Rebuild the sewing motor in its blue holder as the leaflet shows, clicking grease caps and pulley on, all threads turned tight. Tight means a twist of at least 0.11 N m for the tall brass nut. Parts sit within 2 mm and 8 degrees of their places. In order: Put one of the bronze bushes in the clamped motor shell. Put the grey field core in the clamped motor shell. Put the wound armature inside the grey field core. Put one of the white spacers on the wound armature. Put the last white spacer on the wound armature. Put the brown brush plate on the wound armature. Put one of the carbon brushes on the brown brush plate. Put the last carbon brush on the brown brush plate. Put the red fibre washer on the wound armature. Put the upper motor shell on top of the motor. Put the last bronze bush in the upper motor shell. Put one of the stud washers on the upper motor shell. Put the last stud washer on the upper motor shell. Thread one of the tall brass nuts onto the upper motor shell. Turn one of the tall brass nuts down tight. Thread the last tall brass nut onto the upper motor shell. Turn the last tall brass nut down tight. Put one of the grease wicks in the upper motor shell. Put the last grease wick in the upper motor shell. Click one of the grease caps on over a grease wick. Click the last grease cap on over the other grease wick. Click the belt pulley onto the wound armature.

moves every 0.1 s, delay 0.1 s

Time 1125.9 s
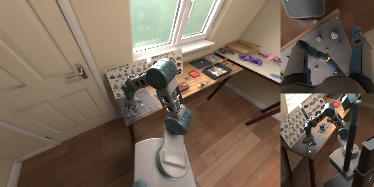C550 R476674357499600500433499574006t500488627i602500654m500512628r397500653e516557327 E499550

Ri496500502r503500501
hold
R502494501500498500500
R504483503500496500500
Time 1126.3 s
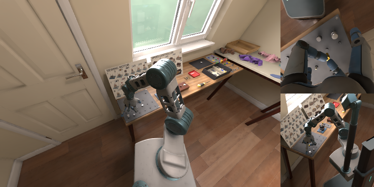C550 R476674357499600500432499574006t500488627i598500656m500512628r402500655e516557327 E499550

R511475507500489500500
R521472514500479500500
R529475519500471500500
R534480522500467501500
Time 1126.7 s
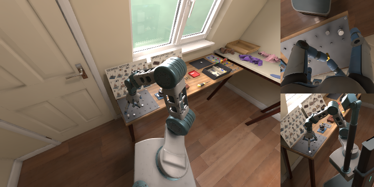C550 R482664362499600501418499557006t500488627i598500656m500512628r402500655e523554324 E499550

R536486523500465501500
R537490524500464500500
R537493524500463500500
R537495524500463500500
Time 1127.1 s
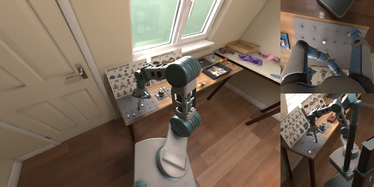C550 R497658372498600500400498508006t500488627i598500656m500512628r402500655e534553324 E499550

R537496524500463501500
R537497524500463501500
R537498524500462501500
R538499524500462500500
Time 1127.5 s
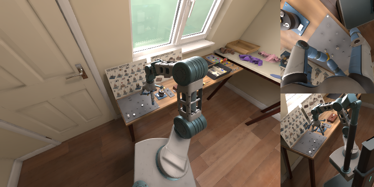C550 R515656383497600497415496448006t500488627i598500656m500512628r402500655e544555329 E499550

R538500524500463500500
R537500524500463500500
R535500523500464501500
R533501522500467501500
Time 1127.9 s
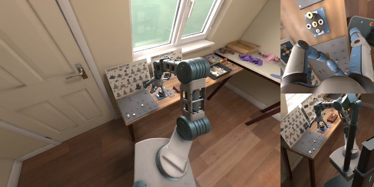C550 R531656394498600495454495411006t500488627i598500656m500512628r402500655e550559335 E499550

R529502519501471500500
R524504515501476500500
R517506511500482500500
R511508507500489499500
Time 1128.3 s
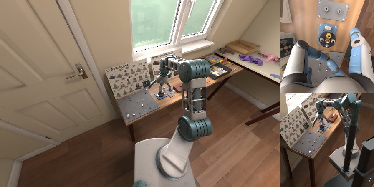C550 R541658400499600495486495401006t500488627i598500656m500512628r402500655e553562338 E499550

R505507503500495499500
R502503501
R500501500501500500500
hold
